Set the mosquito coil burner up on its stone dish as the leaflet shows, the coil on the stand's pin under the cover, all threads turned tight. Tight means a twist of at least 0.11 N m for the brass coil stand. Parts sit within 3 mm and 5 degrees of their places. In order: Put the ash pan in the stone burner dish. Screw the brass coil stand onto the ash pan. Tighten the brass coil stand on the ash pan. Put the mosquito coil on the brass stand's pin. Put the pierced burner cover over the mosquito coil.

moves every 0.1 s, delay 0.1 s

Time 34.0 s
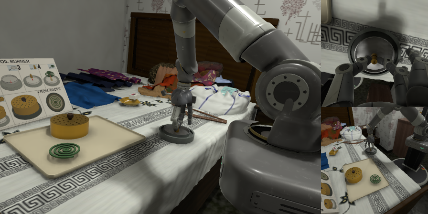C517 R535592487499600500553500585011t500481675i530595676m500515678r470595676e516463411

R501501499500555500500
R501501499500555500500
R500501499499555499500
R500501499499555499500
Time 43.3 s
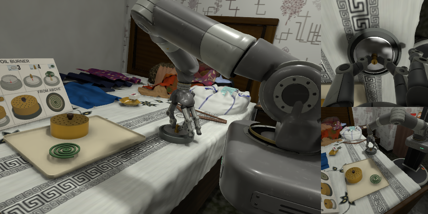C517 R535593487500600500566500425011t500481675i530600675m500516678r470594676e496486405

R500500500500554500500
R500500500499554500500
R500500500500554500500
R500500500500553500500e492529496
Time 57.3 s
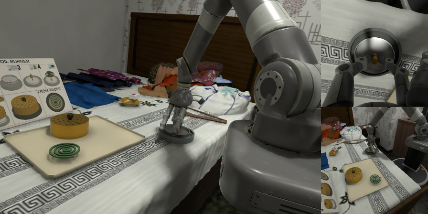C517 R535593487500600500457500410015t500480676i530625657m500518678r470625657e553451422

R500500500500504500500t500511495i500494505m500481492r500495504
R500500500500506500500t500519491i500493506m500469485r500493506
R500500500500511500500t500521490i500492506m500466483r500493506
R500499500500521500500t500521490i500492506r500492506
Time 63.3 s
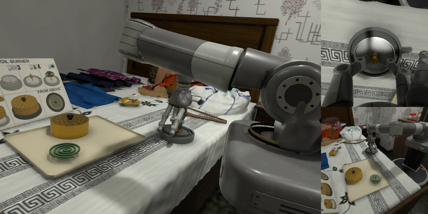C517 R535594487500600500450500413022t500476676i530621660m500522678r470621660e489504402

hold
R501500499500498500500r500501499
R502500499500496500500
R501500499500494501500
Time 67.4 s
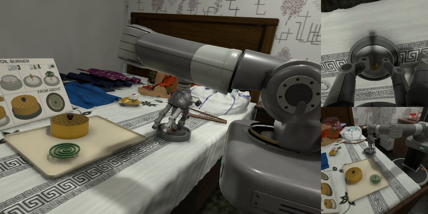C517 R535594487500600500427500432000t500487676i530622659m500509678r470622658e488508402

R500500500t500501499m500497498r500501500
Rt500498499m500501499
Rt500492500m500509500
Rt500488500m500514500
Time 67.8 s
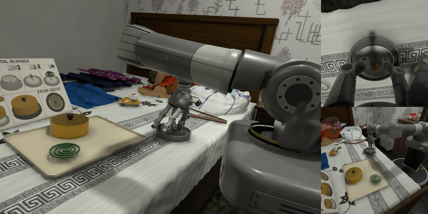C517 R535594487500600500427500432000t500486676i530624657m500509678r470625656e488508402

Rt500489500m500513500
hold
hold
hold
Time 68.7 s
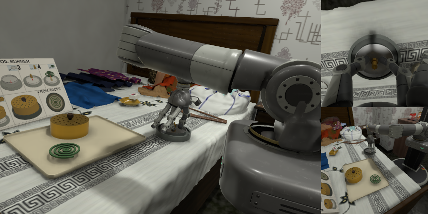C517 R535594488500600500429500430026t500475676i530624657m500523678r470625657e488508402

R494499505500484500500
R495499505500482500500
R497499503500482500500
R498499501500482500500
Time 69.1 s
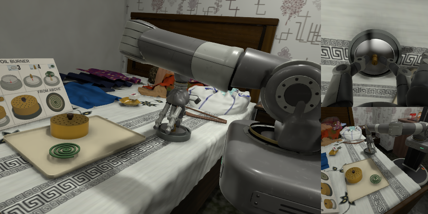C517 R532593490500600500449500414026t500474676i530624657m500523678r470625657e490505403

R499500501500483500500
R500500501500485500500
R501500500500491500500
hold
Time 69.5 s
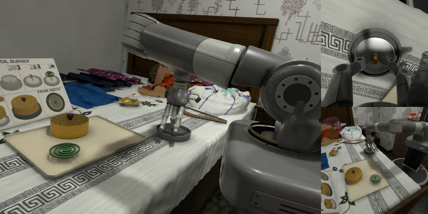C517 R532593490500600500472500404026t500474676i530624657m500523678r470625657e491500404

hold
hold
Rt500505500m500495500
R499499500
Rm500495500
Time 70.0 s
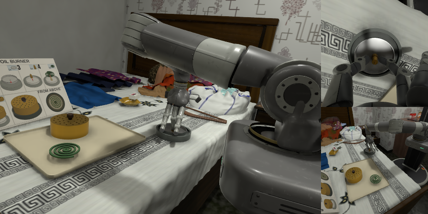C517 R532593490500600500472500404021t500476676i530624657m500521678r470625657e491500404

Rt500505500m500495500
Rt500504500m500495500
Rt500505500m500500499
Rt500503499m500494498
Rt500511495i500495505m500480491r500497503
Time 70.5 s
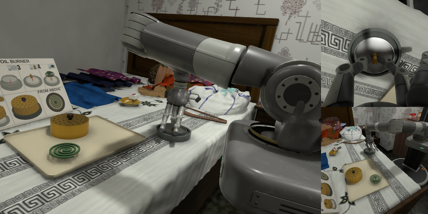C517 R532593490500600500472500404014t500481676i530624657m500519678r470625657e491500404

R500501499t500519491i500493506m500467484r500493506
Rt500521489i500493506m500464481r500491507
Rt500522490i500492506m500465482r500492506
Ri500492506r500492506
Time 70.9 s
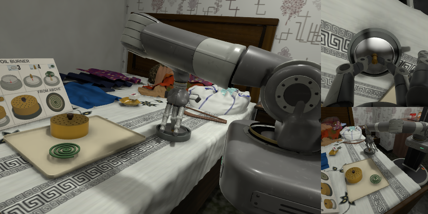C517 R532593490500600500472500404010t500483675i530618663m500516677r470617664e491500404

Ri500492506r500492505
R500500500501501500500i500492505r500492505
R500500500501503500500i500493504r500492505
R500500500500506500500i500495503r500492505
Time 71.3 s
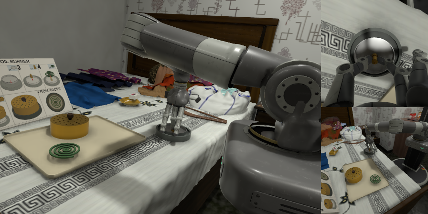C517 R532593490500600500471500404010t500483675i530607670m500516677r470607670e491500404

R500500500500510500500i500494503m500466482r500492504
R500501500500513500500
R500501500500515500500
R500501500500516500500i500495502r500496502
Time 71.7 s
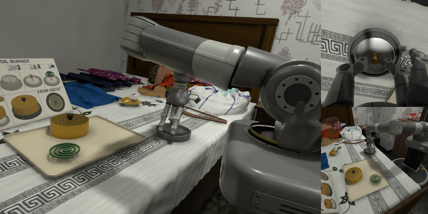C517 R532593490500600500456500410010t500483675i530601674m500516677r470598675e490502403

R499501500500515500500
R499501501500512500500i500495502
R499501501501509501500
hold
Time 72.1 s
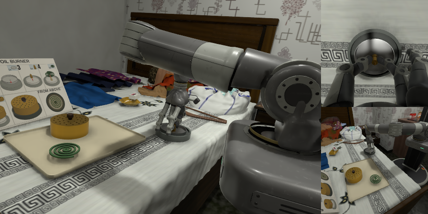C517 R532593490500600500439500421010t500483675i530596676m500516677r470595676e490505403

R499501500500501500500
Re499504499
hold
hold
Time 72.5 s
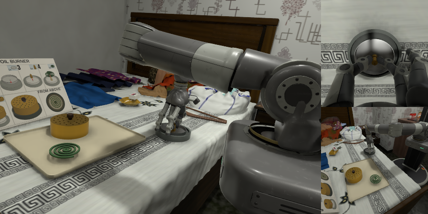C517 R532593490500600500437500422009t500483675i530595676m500516677r470595677e489506403

R500500500
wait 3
Rt500514494m500477490
Rt500503499m500494498
Rt500499500m500501500
Rt500498500m500502500
Rt500497500m500503500
Rt500497500m500503500
Rt500497500
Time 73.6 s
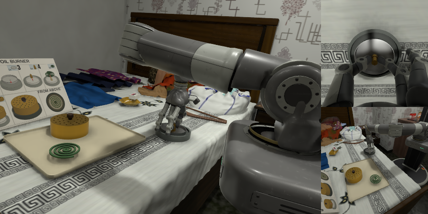C517 R532593490500600500437500422017t500479676i530595676m500520678r470595677e489506403

Ri500509496r500509496
Rt500498500i500517491m500501500r500517491
Rt500498500i500517490m500501500r500517490
Ri500516489r500514491
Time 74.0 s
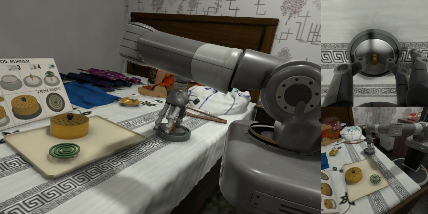C517 R532593490500600500437500422021t500477676i530606670m500521678r470607671e489506403

Ri500514490m500501500r500512491
Ri500511492r500510491
R500500500500499500500t500497500i500506495m500503500r500507494
R498500501500494500500r500505496
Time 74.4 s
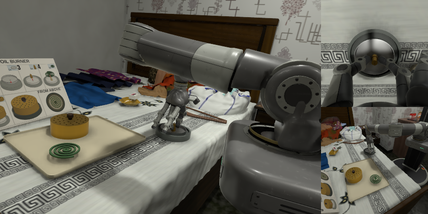C517 R532593490500600500437500422023t500476676i530623658m500522678r470621660e489506403

R497501502500489500500t500498500
R498501501500486500500i500503497
R499501500500483500500
R500501500500482500500
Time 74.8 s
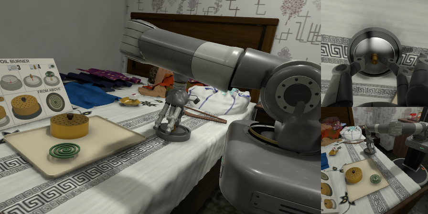C517 R531594491500600500452500412028t500474676i530622659m500524678r470624658e490504403

R500502501500483500500
R500502500501486500500r500501499
R500501500501490500500
R500500500500495500500
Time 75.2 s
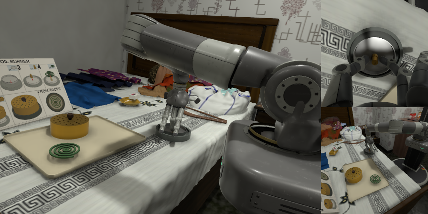C517 R531595491500600500475500403028t500474676i530622659m500524678r470624658e491501404

hold
hold
Rt500505500i500502498m500496500
hold
Rm500496500
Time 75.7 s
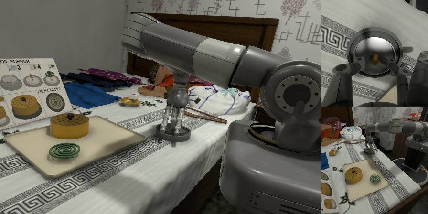C517 R531595491500600500477500403024t500476676i530622660m500523678r470623658e491501404

Rt500505500i500503497m500496500
Rt500504500m500496500
Rt500504500m500499500
R500501500t500501499m500498499
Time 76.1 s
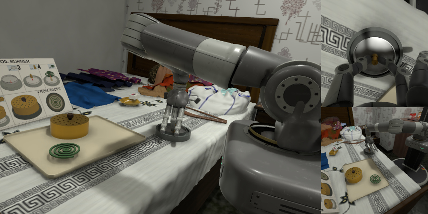C517 R531595491500600500477500403016t500480676i530621660m500519678r470623658e491501404

R500503500t500509496i500501499m500484494r500499501
R500505500t500518492i500498502m500471487r500495504
R500505500t500522490i500494505m500465482r500492507
R500506500i500493506m500466483r500492506
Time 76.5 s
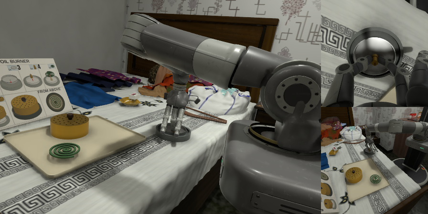C517 R531595491500600500477500403012t500482675i530619662m500518677r470620661e491501404

Rt500520491i500492506r500492506
R500507500i500494504r500492506
Ri500495503r500492505
Ri500495503
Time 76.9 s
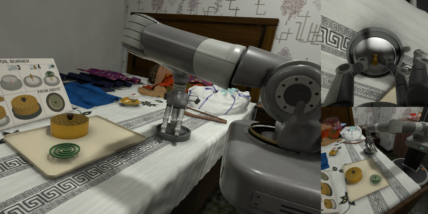C517 R531595491500600500477500403012t500483674i530610669m500518677r470610669e491501404

Ri500494503
R500508500i500494503r500495503
Ri500494503r500494503
R500507499i500494503
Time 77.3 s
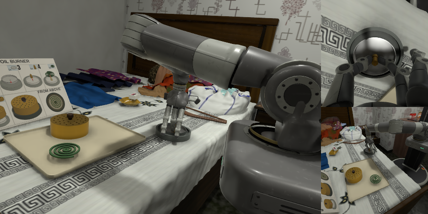C517 R531595491500600501477500403012t500483674i530603673m500518677r470603673e491501404

Ri500494503r500497502
Ri500495502r500496502
R500508500500503500500
R500508500500507500500i500498501r500499500
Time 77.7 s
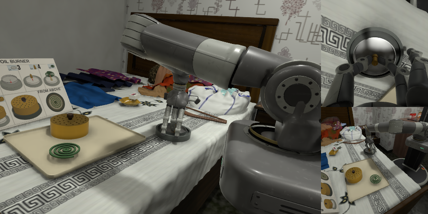C517 R531595491500600501477501403012t500483674i530596676m500518677r470598676e491501404

R500507500499510500500r500499500
R500507500499513500500
R500508500500514500500r500498501
R500508499500513500500
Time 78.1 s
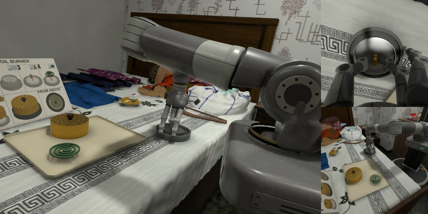C517 R531595491500600501461500408012t500483674i530595676m500518677r470596676e490503404

R501508499499511499500
R502508499499508499500
hold
hold
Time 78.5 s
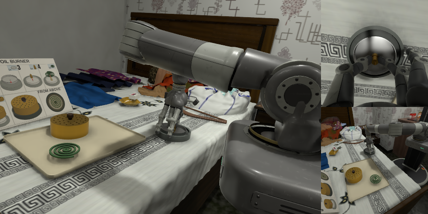C517 R531595491500600501449501414011t500483674i530595676m500518677r470595677e490505404

R502508498499501500500
R502508498499503500500t500521491m500466483
R503508498499505500500
R503508497500508500500
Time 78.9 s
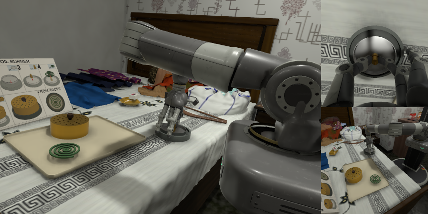C517 R531595491500600501447500415011t500483674i530595676m500518677r470595677e490505404

R504508497500512500500
R504509497499513499500
R504509497499514499500
R503509497499513500500
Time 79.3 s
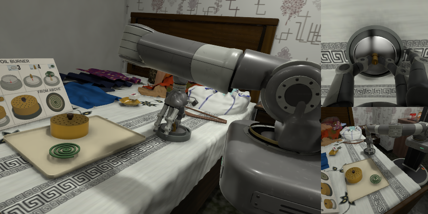C517 R531595491500600501434501425011t500483674i530595676m500518677r470595677e489507403

R503509497499512500500
R504508497499509499500m500473486
R501504499499505500500t500515493m500477488
R501504499t500493504i500508496m500510506r500508496
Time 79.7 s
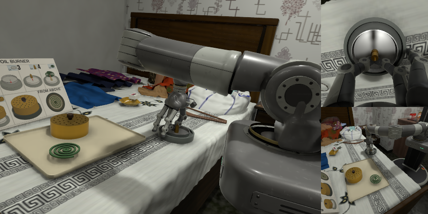C517 R532597491500600501423501436000t500489672i530595676m500506673r470595677e489510403

Rt500497504i500530480m500505506r500530480
hold
Rt500499503m500499502
R500500500500500500500t500488502m500511501
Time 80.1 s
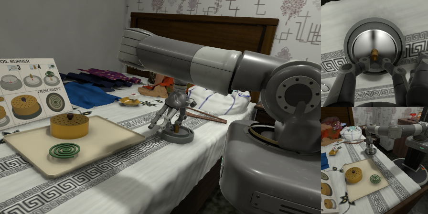C517 R532596491500600501422500437000t500489674i530621660m500510677r470621660e489510403

Rt500480502m500519501
R501499499t500479501m500516500
R501497499499500500500t500482501m500507500
R500497500t500492500
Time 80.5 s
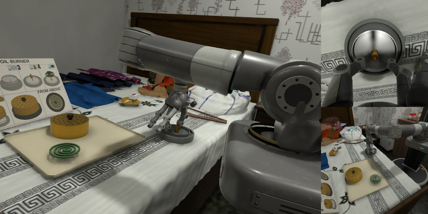C517 R532596490500600500422500437030t500472676i530624657m500526678r470624657e489509403

R499498500t500502500m500499500
Rt500506500m500499500
Rt500506500
hold
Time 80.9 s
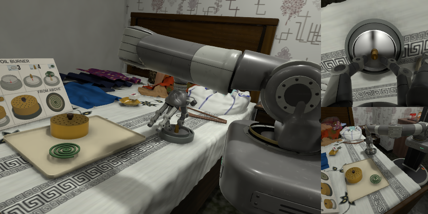C517 R532595490500600500422500437031t500471676i530624657m500525678r470624657e489508403

hold
R501500499
R502500498500498500500
R503500496500495500500
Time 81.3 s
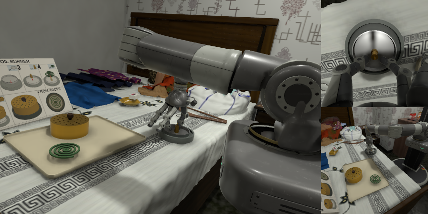C517 R532595490500600500423500437028t500473676i530624657m500525678r470624657e489508403

R505500495500490500500
R506500494500485500500
R506500495500483500500
R504500496500482499500
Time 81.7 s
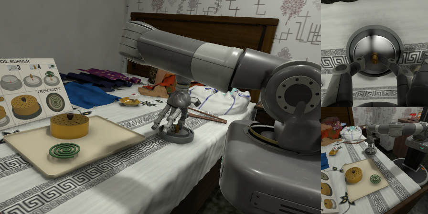C517 R534595488500600500435500424028t500473676i530624657m500525678r470624657e489506403

R502499497500482499500
R501499498500484500500
R501500500500487500500
R500501500500492500500
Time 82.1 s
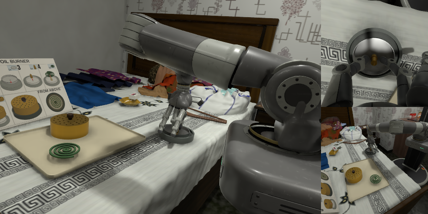C517 R535595487500600500459500409028t500473676i530624657m500525678r470624657e490500402

R500500500500498500500
R500499500500502500500
hold
R500500500500501500500
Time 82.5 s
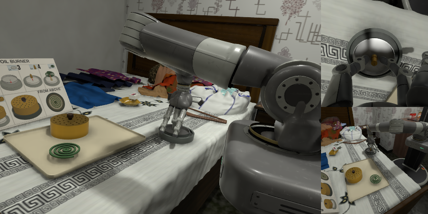C517 R535595487500600500460500408028t500473676i530624657m500525678r470624657e490500402

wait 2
Rt500505500m500496500
R499499500
Rt500505500m500496500
R500499500t500505500m500496500
